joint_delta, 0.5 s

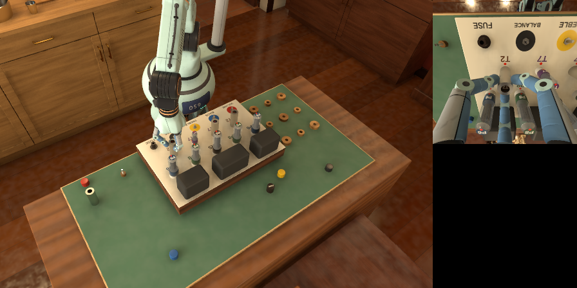R joints 38 15 109 7 49 -102, 344 -273 129, 0 0 -100, 51 86 0, 24, tips 0 -19 146, 17 11 145, -17 10 145. Torso joints 269. Base. Camera 1014 -583 999, -52 38 -77, 57 82 3

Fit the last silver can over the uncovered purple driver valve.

R513484468497550494526t500486501i511506501m488507501 B500500500
